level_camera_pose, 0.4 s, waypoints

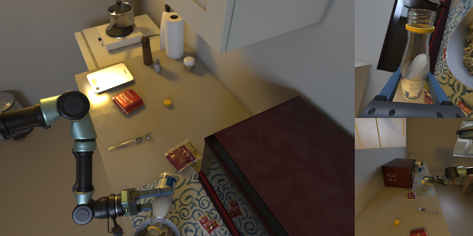R -33 684 239, 98 7 19, -3 98 -20, 56. Camera 833, -1 78 62, 100 1 0
R492671310598507519497598480056

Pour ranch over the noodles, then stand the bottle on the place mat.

R492672310598498519501600503045
